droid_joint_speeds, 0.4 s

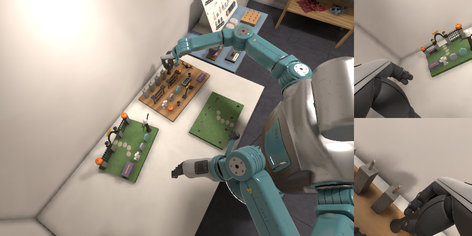R joints 102 60 -101 66 67 -52 49, 648 -532 72, 1 1 -100, 85 -52 0, 8, tips 15 33 125, 21 56 126, 4 57 126. L joints 136 38 -93 106 86 -85 68, 535 142 322, 0 0 -100, -100 0 0, 96, tips 15 12 123, 21 -106 124, 4 -106 125. Torso joints 203. Base. Camera 576 255 941, 2 -45 -89, -100 0 -2

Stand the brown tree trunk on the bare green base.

[0.08, 0.01, -0.01, 0.03, 0.02, -0.07, -0.03, 1.00, 0.002, 0.002, -0.001, 0.000, 0.000, 0.000, 0.000, -0.002, -0.003, 0.00, 0.00, 0.00, 0.01, 0.00, 0.00, 0.00, 0.00, 0.000, 0.000, 0.000, 0.000, 0.000, 0.000, 0.000, 0.000, 0.000, 0.001, 0.000, 0.000, 0.000]
